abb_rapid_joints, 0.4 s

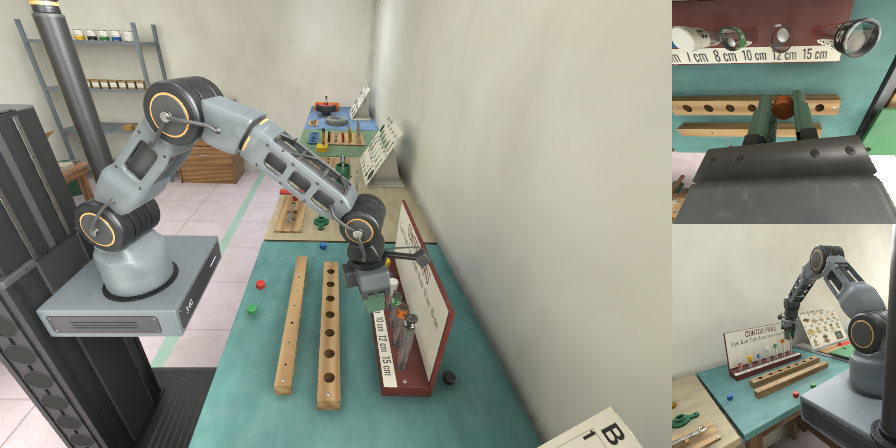R joints 14 37 88 5 47 -25, 589 -122 942, 16 2 -99, 14 -99 0, 23. Torso joints 493. Base. Camera 496 -596 1388, 3 87 -50, 100 -2 2
MoveAbsJ [14.2,36.7,87.6,4.8,47.0,-25.3], vmax, fine, tool0;
g_MoveTo 23.3;
Set_torso [492.7];
Set_base [0.0,0.0,0.0];

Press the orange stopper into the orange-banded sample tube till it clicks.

MoveAbsJ [12.2,46.9,68.5,2.5,55.1,-13.1], vmax, fine, tool0;
g_MoveTo 0.4;
